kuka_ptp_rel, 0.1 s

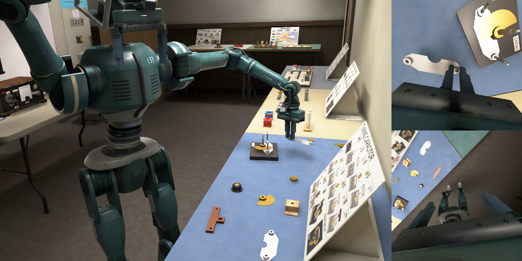R joints 152 27 -121 89 -38 97 -131, 393 -137 510, 0 0 -100, 0 -100 0, 110. L joints 93 96 -118 79 -85 65 71, 295 641 77, 2 0 -100, -100 2 -2, 15. Torso joints 493. Base. Camera 1123 -587 631, -72 60 -34, 65 76 -4

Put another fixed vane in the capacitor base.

L: PTP_REL {A1 -0.57, A2 4.28, A3 2.22, A4 5.00, A5 -2.09, A6 1.53, A7 -7.12}
L: GRIP(0.0)
